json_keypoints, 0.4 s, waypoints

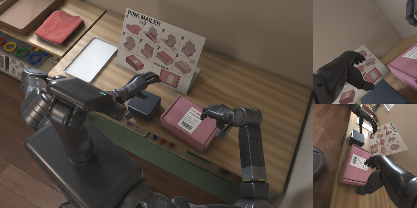R 477 -129 915, 1 0 -100, 17 99 1, 84, tips 15 -3 124, 21 96 125, 4 96 126, -12 96 122, -27 95 107. L 458 183 897, 69 -12 -72, -71 12 -70, 83, tips 15 2 124, 21 -96 125, 4 -95 125, -12 -96 122, -27 -95 107. Base. Camera -82 -318 1924, 40 35 -84, 67 -74 1
{"right": {"points": [476.6, -129.1, 1034.9, 468.5, -179.7, 914.6, 486.2, -77.4, 915.2], "thumb": [14.9, -2.7, 124.0], "index": [20.9, 95.9, 125.5], "middle": [3.8, 96.4, 125.5], "ring": [-12.4, 96.3, 122.1], "little": [-27.2, 94.9, 107.0]}, "left": {"points": [375.7, 197.1, 983.3, 421.6, 189.1, 861.3, 494.5, 176.9, 933.0], "thumb": [14.8, 2.4, 124.4], "index": [21.2, -95.8, 125.4], "middle": [4.3, -95.4, 125.3], "ring": [-12.5, -95.8, 122.0], "little": [-27.3, -94.5, 107.2]}, "base": [0.0, 0.0, 0.000]}

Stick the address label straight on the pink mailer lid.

{"right": {"points": [484.7, -151.4, 1044.9, 473.8, -202.5, 925.0, 495.7, -100.6, 924.9], "thumb": [14.8, -2.6, 124.0], "index": [20.8, 96.1, 125.4], "middle": [4.1, 96.8, 125.3], "ring": [-12.3, 96.5, 122.1], "little": [-27.6, 96.9, 106.7]}, "left": {"points": [376.4, 198.2, 983.5, 422.2, 190.0, 861.5, 495.2, 178.0, 933.2], "thumb": [14.8, 2.3, 124.5], "index": [21.2, -95.7, 125.3], "middle": [4.4, -95.6, 125.3], "ring": [-12.4, -95.7, 121.9], "little": [-27.7, -96.6, 106.4]}}
